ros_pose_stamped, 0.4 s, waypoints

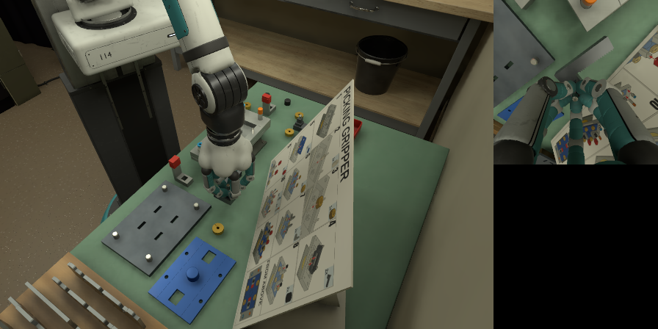R 542 33 81, 0 0 -100, 93 37 0, 7, tips 0 -12 146, 11 -3 147, 6 9 145, -6 9 146, -11 -3 146. Base. Camera 938 -186 636, -57 38 -73, 57 82 -2
pose: {position: {x: 0.5416, y: 0.0328, z: 0.0812}, orientation: {x: -0.562, y: -0.827, z: 0.000, w: 0.003}}
gripper: {position: 0.0067}
thumb: {thumb_x: 0.0000, thumb_y: -0.0122, thumb_z: 0.1463}
index: {index_x: 0.0106, index_y: -0.0034, index_z: 0.1468}
middle: {middle_x: 0.0059, middle_y: 0.0092, middle_z: 0.1453}
ring: {ring_x: -0.0060, ring_y: 0.0093, ring_z: 0.1456}
little: {little_x: -0.0110, little_y: -0.0035, little_z: 0.1458}
base: {forward: 0.0000, left: 0.0000, turn_left: 0.000}

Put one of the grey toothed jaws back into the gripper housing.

pose: {position: {x: 0.4824, y: 0.0596, z: 0.1614}, orientation: {x: -0.562, y: -0.827, z: -0.012, w: -0.005}}
gripper: {position: 0.0206}
thumb: {thumb_x: 0.0000, thumb_y: 0.0127, thumb_z: 0.1284}
index: {index_x: -0.0238, index_y: 0.0074, index_z: 0.1161}
middle: {middle_x: -0.0092, middle_y: -0.0187, middle_z: 0.1203}
ring: {ring_x: 0.0106, ring_y: -0.0186, ring_z: 0.1206}
little: {little_x: 0.0202, little_y: 0.0061, little_z: 0.1185}
base: {forward: 0.0001, left: 0.0000, turn_left: 0.000}
